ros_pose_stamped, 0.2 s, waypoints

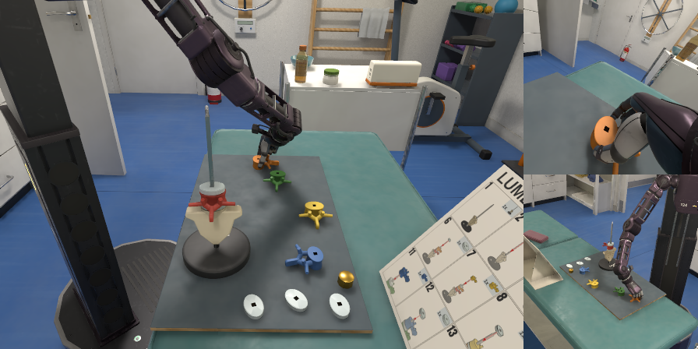R 389 -219 32, -25 19 -95, 61 80 0, 27, tips 13 11 104, 12 66 105, 6 36 56, -8 34 51, -17 34 46. Base. Camera -199 -875 525, 57 63 -53, 75 -67 2
pose: {position: {x: 0.3894, y: -0.2190, z: 0.0318}, orientation: {x: -0.316, y: -0.936, z: -0.050, w: 0.150}}
gripper: {position: 0.0275}
thumb: {thumb_x: 0.0127, thumb_y: 0.0109, thumb_z: 0.1044}
index: {index_x: 0.0122, index_y: 0.0656, index_z: 0.1051}
middle: {middle_x: 0.0057, middle_y: 0.0364, middle_z: 0.0563}
ring: {ring_x: -0.0080, ring_y: 0.0341, ring_z: 0.0507}
little: {little_x: -0.0175, little_y: 0.0335, little_z: 0.0459}
base: {forward: 0.0000, left: 0.0000, turn_left: 0.000}

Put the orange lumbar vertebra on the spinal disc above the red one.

pose: {position: {x: 0.3893, y: -0.2196, z: 0.0362}, orientation: {x: -0.316, y: -0.936, z: -0.050, w: 0.151}}
gripper: {position: 0.0127}
thumb: {thumb_x: 0.0138, thumb_y: 0.0299, thumb_z: 0.1014}
index: {index_x: 0.0145, index_y: 0.0461, index_z: 0.1012}
middle: {middle_x: 0.0056, middle_y: 0.0364, middle_z: 0.0554}
ring: {ring_x: -0.0080, ring_y: 0.0341, ring_z: 0.0489}
little: {little_x: -0.0174, little_y: 0.0336, little_z: 0.0441}
